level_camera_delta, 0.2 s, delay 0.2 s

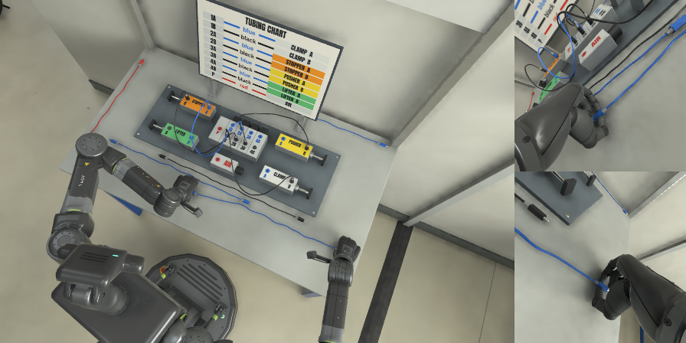R 306 1278 179, 8 100 -3, 44 -1 90, 2, tips 18 34 106, 19 58 107, 7 44 66, -10 40 59, -21 40 54. L -247 1278 402, -8 100 4, -41 1 -91, 2, tips 18 -33 106, 18 -58 107, 7 -44 66, -10 -40 59, -21 -40 54. Base. Camera 2094, 0 93 36, 100 0 0

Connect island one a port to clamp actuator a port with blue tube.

R501500498481499475498t500501499i501496499m500501498r499502498l500501499 L495500502504500514498t500498499i501504499m500499498r499499498l500499499 B500500500
